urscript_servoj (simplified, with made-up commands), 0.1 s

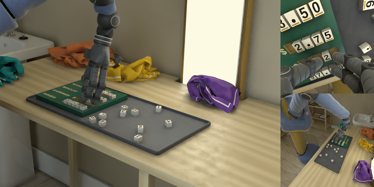R joints -44 136 25 115 -54 37 -73, 592 -370 53, -32 17 -93, -74 -66 14, 18, tips 0 -21 176, 15 20 178, -15 19 178. Torso joints 578. Base. Camera -769 -947 629, 90 26 -36, 29 -96 2
servoj([-0.7672, 2.3654, 0.4368, 2.0137, -0.9359, 0.6497, -1.2739])
rq_move(225)
set_thumb([0.000, -0.021, 0.176])
set_index([0.015, 0.020, 0.178])
set_middle([-0.015, 0.019, 0.178])
set_torso([0.578])
set_base([0.000, 0.000, 0.0000])

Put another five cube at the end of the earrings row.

servoj([-0.7541, 2.3662, 0.4361, 2.0153, -0.9420, 0.6598, -1.2748])
